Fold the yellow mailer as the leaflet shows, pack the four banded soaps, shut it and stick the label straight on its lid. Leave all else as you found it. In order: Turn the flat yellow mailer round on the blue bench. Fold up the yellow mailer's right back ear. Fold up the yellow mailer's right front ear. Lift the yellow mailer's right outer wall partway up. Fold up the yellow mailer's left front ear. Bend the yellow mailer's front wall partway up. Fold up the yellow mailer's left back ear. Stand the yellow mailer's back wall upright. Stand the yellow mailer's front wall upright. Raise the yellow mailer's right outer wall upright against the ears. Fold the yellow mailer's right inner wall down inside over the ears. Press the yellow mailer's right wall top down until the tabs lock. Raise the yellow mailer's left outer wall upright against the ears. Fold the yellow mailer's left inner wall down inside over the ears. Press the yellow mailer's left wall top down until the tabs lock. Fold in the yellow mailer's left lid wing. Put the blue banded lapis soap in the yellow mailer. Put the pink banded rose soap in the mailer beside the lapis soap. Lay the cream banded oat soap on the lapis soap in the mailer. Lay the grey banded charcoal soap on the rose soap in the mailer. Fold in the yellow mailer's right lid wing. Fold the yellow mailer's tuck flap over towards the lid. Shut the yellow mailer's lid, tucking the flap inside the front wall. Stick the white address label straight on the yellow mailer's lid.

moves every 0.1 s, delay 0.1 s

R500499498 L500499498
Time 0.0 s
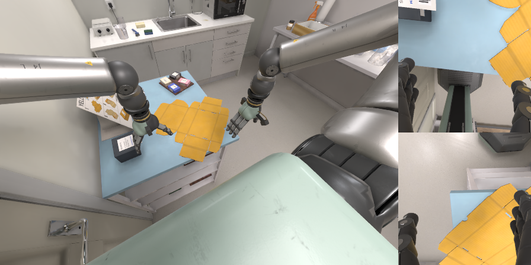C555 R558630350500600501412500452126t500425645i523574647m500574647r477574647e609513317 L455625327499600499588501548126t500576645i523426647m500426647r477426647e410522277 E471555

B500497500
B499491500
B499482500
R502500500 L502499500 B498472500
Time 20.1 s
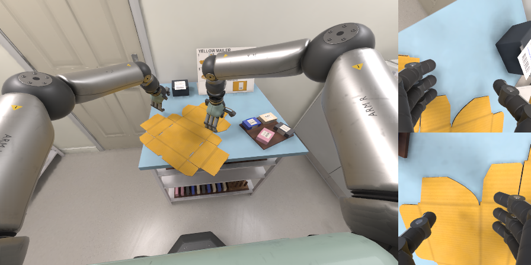C547 R527621379512598516442521421078t500451645i523547646m500547646r477547646e570524319 L452616421502580560551447568079t500549645i523453647m500453647r477453647e423541310 E494547

hold
hold
R500502499 L500502499
R500511497 L502510500
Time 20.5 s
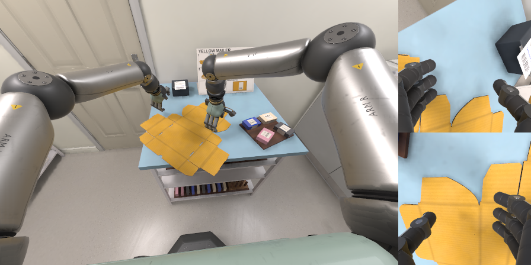C547 R527621379512598516442521421078t500451645i523547646m500547646r477547646e570524320 L452616421502580560551447568079t500549645i523453647m500453647r477453647e423541310 E494547

R501520496501501500500 L504518501500501499500
R502521497 L504520501
R501518498 L503516501
R501510498 L502509499
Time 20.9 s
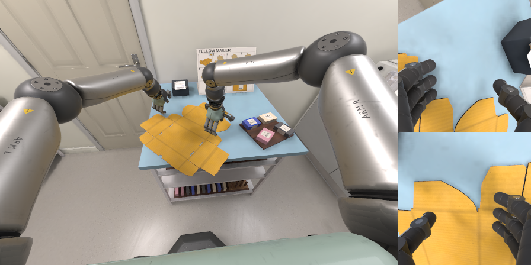C547 R528629378513598517441521422078t500451645i523547646m500547646r477547646e570529321 L454624422503580560551447568079t500549645i523453647m500453647r477453647e425546311 E494547

R501503498 L500503498
R500501498 L500501498
R500502498 L500501498
hold
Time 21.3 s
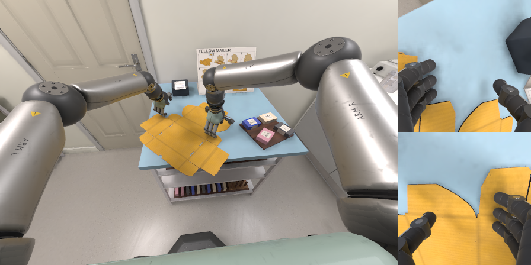C547 R528631378513598517441521422078t500451645i523547646m500547646r477547646e570530322 L454626423503580560551447568079t500549645i523453647m500453647r477453647e425547311 E494547

hold
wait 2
R500500499 L500500498
hold
R500501499 L500501499
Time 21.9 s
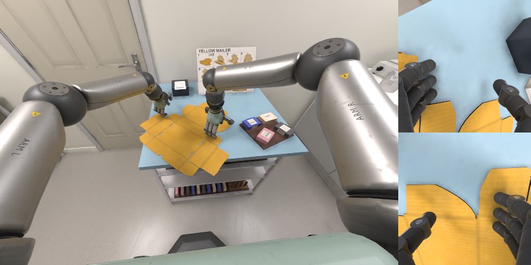C547 R528632378513598517441521422078t500451645i523547646m500547646r477547646e570530322 L454626423503580560551447568079t500549645i523453647m500453647r477453647e425547311 E494547

R500501499 Lr500499500
Lr500498500
L500501499
hold
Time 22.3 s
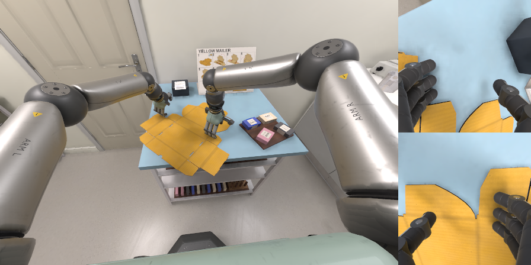C547 R528632378512598517441521422078t500451645i523547646m500547646r477547646e570531322 L454626423503580560551447568079t500549645i523453647m500453647r477454647e425548312 E494547

Lr500497500
L500501498501500500500
R500502499m500501501r500501501 L501501494r500496500
L500501488
R499501500500496500500i500501501 L494501483498498500500r500495500
R498501501500493500500i500501500m500502500r500502500 L488502480496495500500r500494500
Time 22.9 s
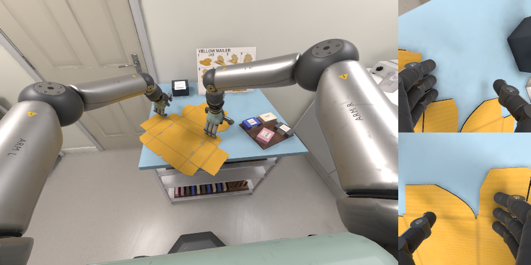C547 R527632378512598517442520421078t500451645i523547646m500547647r477547647e570531322 L454626420503580560551447568079t500549645i523453647m500453647r477455647e421546310 E494547

R498501501501491499500 L486502478495493499500
R497501501501490499500 L485501476494492499500r500493500
R497501500500489499500i500499500r500502500 L484502473493491499500r500492500
R496502500500488500500 L484502471493491498500r500492500
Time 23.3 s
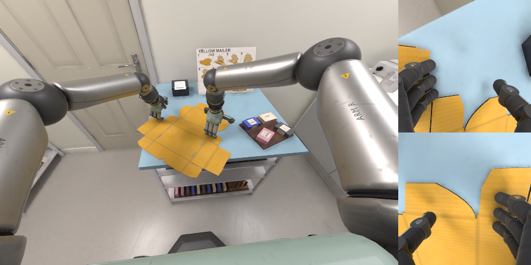C547 R526632379510598518453521414079t500451645i523548646m500548647r477547647e571530322 L448627410498584554542452577079t500549645i523453647m500453647r477455647e415543308 E494547

R496501501501487500500 L485502469493490498500r500492500
R496501500501488500500 L487501468492490498500r500492500
R496501500500488500500r500502500 L488502468492490497500r500492499
R496502500500487499500 L489502467493490496500
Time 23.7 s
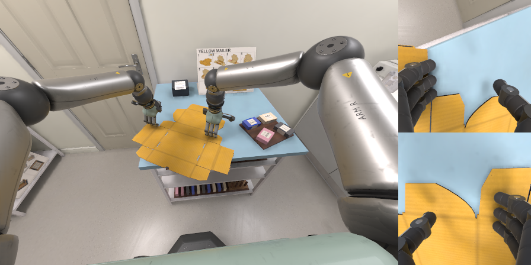C547 R524632380506598520469521407079t500451645i523547647m500548647r477548647e572529321 L441628397494590543528460587079t500549645i523453647m500453647r477451647e408541305 E494547

R496501500501487499500 L491502466493490496500
R496501500501487500500 L492501466493490496500
R496502500500488500500 L494501467494490496500r500497500
R496501499500488500500 L496501467494490496500r500499500
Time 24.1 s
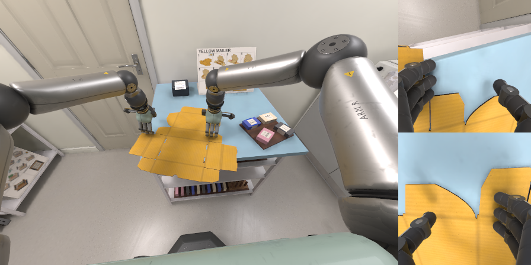C547 R523632380502598520488520403079t500451645i523547647m500548647r477548646e572529321 L437629383494594533512468594079t500549645i523453647m500453647r477448646e400541300 E494547

R496501499501489500500 L497502469494490496500
R497501499501490500500 L499501471495491495500r500500501
R497501499501490500500 L500502473495492495500r500501501
R497502498501491500500m500500501r500501500 L500503475496493496500r500502501
